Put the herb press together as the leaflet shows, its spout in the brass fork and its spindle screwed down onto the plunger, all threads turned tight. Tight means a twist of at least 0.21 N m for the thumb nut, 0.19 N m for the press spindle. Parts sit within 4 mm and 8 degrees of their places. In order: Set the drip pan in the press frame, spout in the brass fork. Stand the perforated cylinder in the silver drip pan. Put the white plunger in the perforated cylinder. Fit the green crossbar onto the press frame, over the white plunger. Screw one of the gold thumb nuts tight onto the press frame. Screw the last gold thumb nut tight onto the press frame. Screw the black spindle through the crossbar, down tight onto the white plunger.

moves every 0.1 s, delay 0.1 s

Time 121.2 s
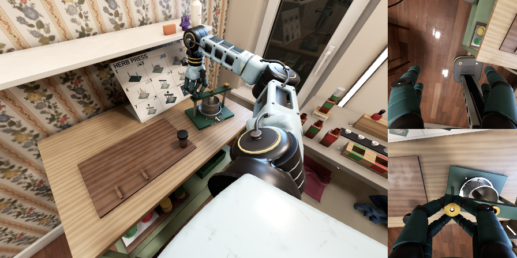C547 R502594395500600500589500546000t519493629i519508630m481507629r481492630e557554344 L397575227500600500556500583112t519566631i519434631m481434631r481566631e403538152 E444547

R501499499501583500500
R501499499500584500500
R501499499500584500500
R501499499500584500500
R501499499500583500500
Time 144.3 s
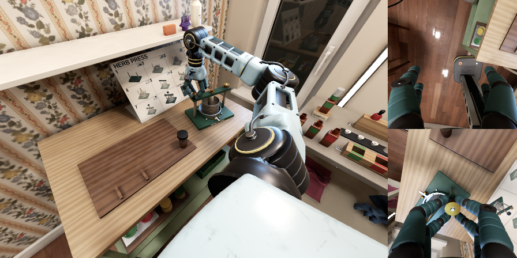C547 R502595395500600500408500540012t518485631i519514630m481513630r481487630e557555344 L397575227500600500556500583112t519566631i519434631m481434631r481566631e403538152 E444547

R500500499i500502500m500502500r500499500
Rt500501500r500501500
Ri500499500m500499500
Ri500499500m500499500
R501499499500487500500
R501499499500464500500
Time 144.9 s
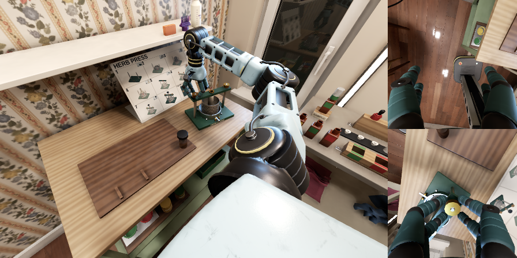C547 R502595395500600500409500542019t518483631i519518631m481518631r481483631e557555344 L397575227500600500556500583112t519566631i519434631m481434631r481566631e403538153 E444547

R501499499500442500500
R500499499501428500500
R500499499501422500500
R500499499501419500500
R501499498500419499500
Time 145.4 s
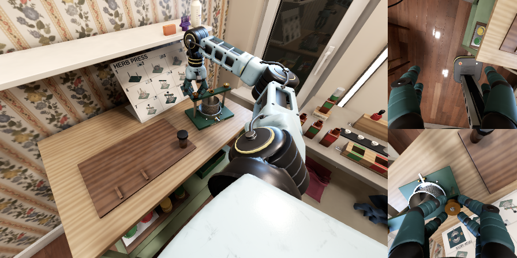C547 R502595395499600500406500466018t518483631i519517631m481517631r481483631e557555344 L397575227500600500556500583112t519566631i519434631m481434631r481566631e403538153 E444547

R501499498500418499500
R501499498500418500500
R500499499500418500500
R500499499500419500500
R500499499501419500500
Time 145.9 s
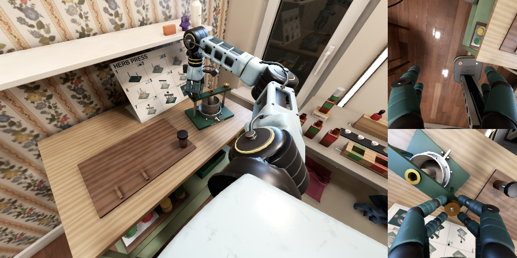C547 R502595395500600500475500403018t518483631i519517631m481517631r481483631e556556344 L397575227500600500556500583112t519566631i519434631m481434631r481566631e403538153 E444547

R500499499501419500500
R501499499501418500500
R501499498500418500500
R501500498500418500500
R500500498500418500500
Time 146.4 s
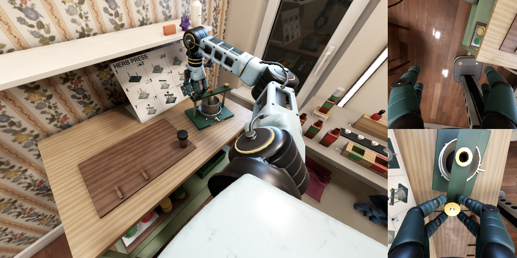C547 R502595395500600500573500432018t518483631i519517631m481517631r481483631e556555344 L397575227500600500556500583112t519566631i519434631m481434631r481566631e403538153 E444547

R500499499500418500500
R500499499500419500500
R501499499500419500500
R501499499500419500500
R501499499500418500500
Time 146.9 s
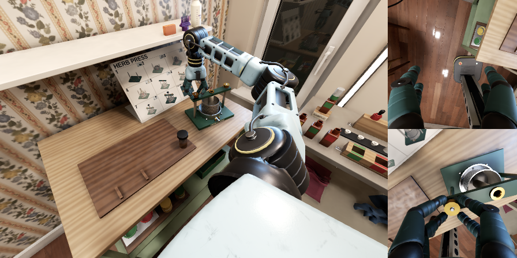C547 R502595395500600500591500542018t518483631i519517631m481517631r481483631e556556344 L397575227500600500556500583112t519566631i519434631m481434631r481566631e403538153 E444547

R501499499500418500500
R500499499500418500500
R500499499500418500500t500505500i500495500m500495500r500505500
R500499499500419500500
R501499498500425500500t500505500i500495500m500495500r500505500
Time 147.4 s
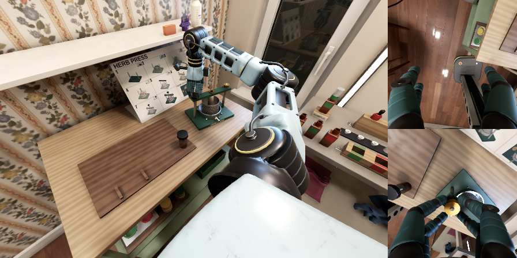C547 R502595396500600500505500600014t518485631i519516631m481516631r481484631e556556344 L397575227500600500556500583112t519566631i519434631m481434631r481566631e403538153 E444547

R501499498500436500500t500505500i500495500m500495500r500505500
R501499498500452500500t500501500i500495500m500495500r500505500
R501499499500471500500i500498500m500495500r500505500
Ri500500499m500494500r500500499
Rt500499500m500493500
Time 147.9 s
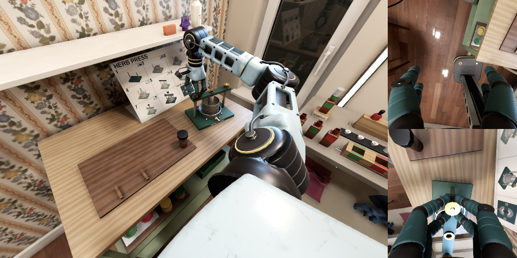C547 R502595395500600500439500579007t519489631i519512632m481510632r481490632e557555344 L397575227500600500556500583112t519566631i519434631m481434631r481566631e403538153 E444547

Rt500503499i500494498m500495498r500506498
Rt500507497i500488496m500490495r500512496
Rt500511495i500483493m500486491r500517493
R501499498500513500500m500486492
R501499498500535500500
